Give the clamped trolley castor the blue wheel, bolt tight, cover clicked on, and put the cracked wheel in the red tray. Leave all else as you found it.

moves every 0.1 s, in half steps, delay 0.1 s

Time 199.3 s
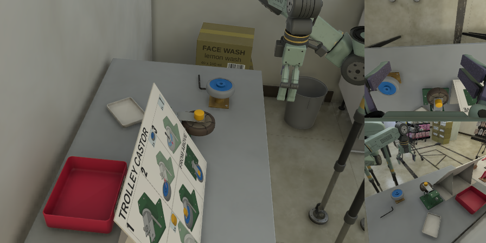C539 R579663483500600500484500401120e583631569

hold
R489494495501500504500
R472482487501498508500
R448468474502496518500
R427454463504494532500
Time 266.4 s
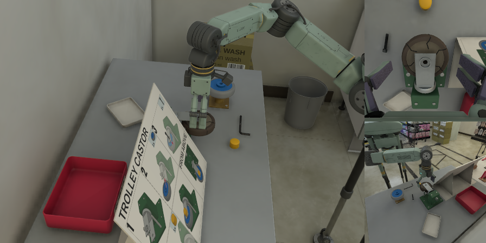C539 R519685478500600500489500401116e582638542

R500528500
R500536500
R500540500
R500536500
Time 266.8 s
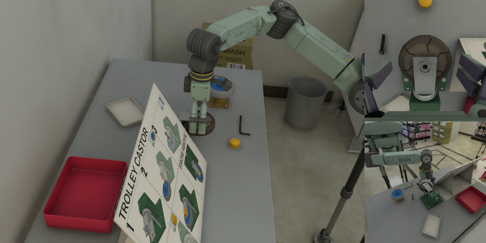C539 R519692478501600500489500401116e581641543

R500528500
R500514500
hold
hold
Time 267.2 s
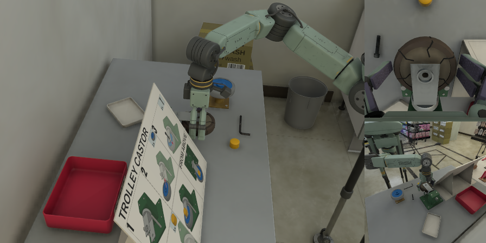C539 R519696478501600500489500401116e581642544

R500500500500500500460
R500500500500500500460
R500500500500500500460
R500500500500500500460
R500500500500500500460
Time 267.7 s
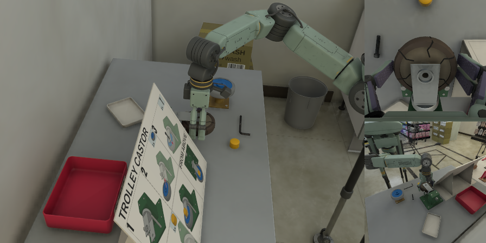C539 R519696478501600500489500401099e581642544

R500500500500500500460
R500500500500500500490
R500500500500500500490
R500500500500500500490
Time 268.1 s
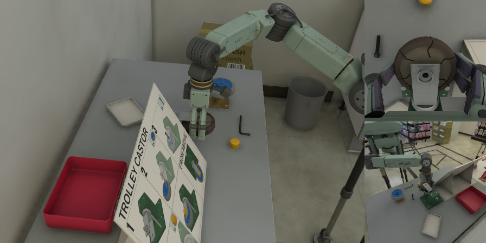C539 R519696478501600500489500401099e581642544

hold
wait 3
R520500497
R540498495
R560498492
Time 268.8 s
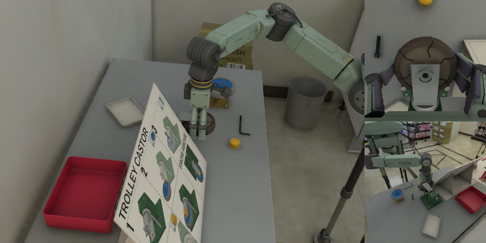C539 R522696478500600500489500401099e583642545

R566498494e524502531
R572498493e520516534
R566492496498498498500e520514530
R543472509498494498500
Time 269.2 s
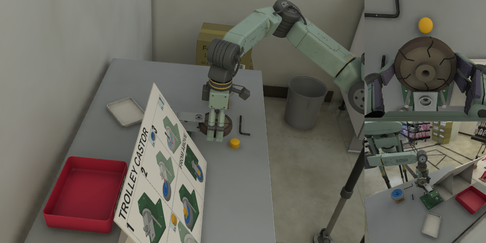C539 R535696477500600500489500401099e587643552

R517446522502492498500
R490422534513490504500
R477414539524490511500
R482432537524490511500
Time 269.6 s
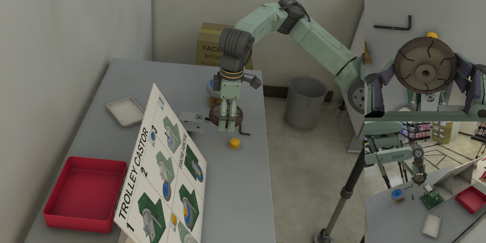C539 R538684482498600505496505400099e591636551

R494462531519492510500
R501486520
R501494508504498501500
hold
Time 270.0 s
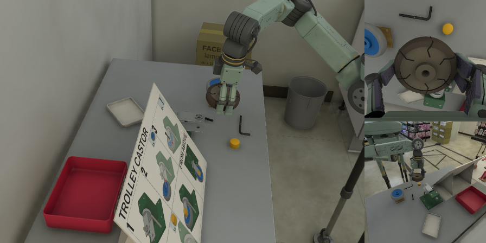C539 R536677487492599515499515401099e593632551

hold
hold
B506501500
B517504500
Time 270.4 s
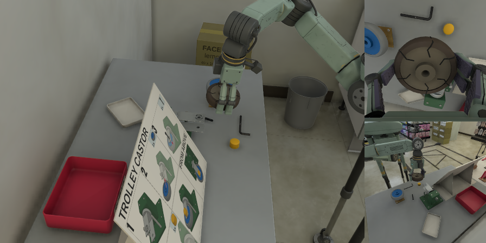C539 R536677487492598516500516401099e592632550

B530508500
B542512500
B551514499
B558516499
